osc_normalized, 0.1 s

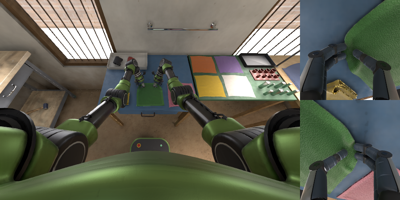R 658 -73 776, 2 -2 -100, 67 -74 3, 14, tips 0 -14 141, 12 16 144, -12 17 144. L 652 94 777, 2 3 -100, -64 -77 -3, 13, tips 0 15 142, 12 -16 144, -12 -15 144. Base. Head 0 63. Camera 98 0 1575, 45 0 -89, 0 -100 0

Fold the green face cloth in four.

[-0.004, 0.005, 0.002, 0.000, 0.000, 0.000, 0.91, 0.000, 0.007, 0.000, 0.000, -0.011, -0.001, 0.000, -0.009, -0.001, -0.004, -0.004, 0.003, 0.000, 0.000, 0.000, 0.93, 0.000, -0.008, -0.002, 0.000, 0.009, -0.004, 0.000, 0.008, -0.003, 0.000, 0.000, 0.000, 0.000, 0.000]
